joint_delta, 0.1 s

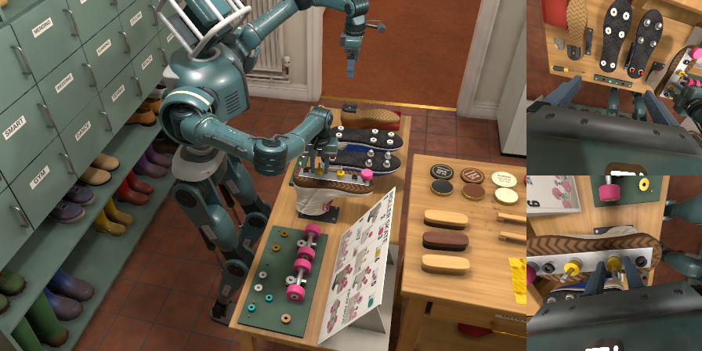R joints 92 27 -103 105 -91 78 160, 414 -69 203, 0 0 -100, -99 -14 0, 32. L joints 122 43 -104 90 114 -98 47, 472 223 435, 0 0 -100, 0 -100 0, 110. Torso joints 460. Base. Camera 624 -1265 1257, -24 71 -66, 96 27 -7

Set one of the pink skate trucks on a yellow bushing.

R502501502501503502500500
